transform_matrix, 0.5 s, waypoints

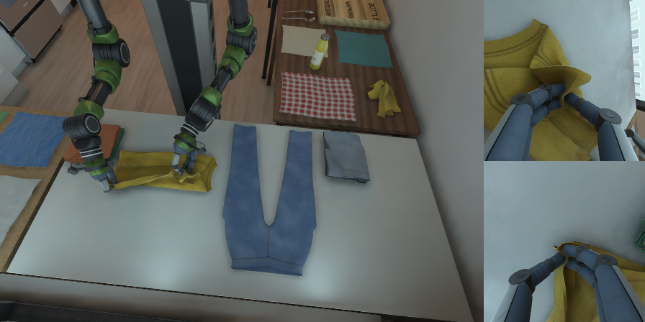R 544 -147 36, 18 0 -98, -87 -46 -17, 0, tips 0 -6 143, 12 7 145, -12 7 145. L 462 97 52, 55 -12 -83, 69 -49 53, 0, tips 0 7 142, 12 -7 145, -12 -8 144. Base. Camera 826 329 838, -48 -2 -88, -11 99 3
right matrix: 0.450 -0.874 0.184 0.544 -0.889 -0.457 0.004 -0.147 0.081 -0.165 -0.983 0.036; gripper: 0.000; thumb: 0.000 -0.006 0.143; index: 0.012 0.007 0.145; middle: -0.012 0.007 0.145
left matrix: 0.467 0.694 0.549 0.462 0.864 -0.490 -0.116 0.097 0.189 0.528 -0.828 0.052; gripper: 0.000; thumb: 0.000 0.007 0.142; index: 0.012 -0.007 0.145; middle: -0.012 -0.008 0.144
base: 0.000 0.000 0.000

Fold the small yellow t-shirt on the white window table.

right matrix: 0.443 -0.831 0.337 0.530 -0.891 -0.449 0.062 -0.152 0.100 -0.328 -0.939 0.043; thumb: 0.000 0.003 0.139; index: 0.012 -0.002 0.141; middle: -0.012 -0.002 0.142
left matrix: 0.466 0.693 0.549 0.462 0.864 -0.490 -0.116 0.097 0.189 0.529 -0.828 0.052; thumb: 0.000 -0.001 0.138; index: 0.012 -0.001 0.142; middle: -0.012 -0.002 0.142
